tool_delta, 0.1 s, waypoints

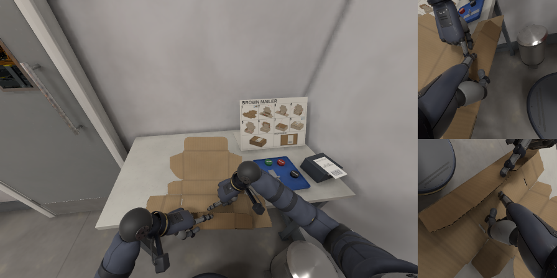R 100 579 299, 34 89 30, -90 39 -16, 0, tips 31 83 87, 28 150 88, 6 40 64, -10 38 58, -21 38 55. L -76 572 157, 5 99 -13, -79 -4 -61, 0, tips 31 -83 87, 27 -148 91, 6 -40 64, -9 -38 59, -21 -38 54. Base. Camera 1382, 0 64 77, 100 0 0

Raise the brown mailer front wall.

R504501505505500498500t500500500i507491511m500499501r500500500l501500500 L491495501496500500500t500500500i491505506m500500501r500500500l500500500 B500500500
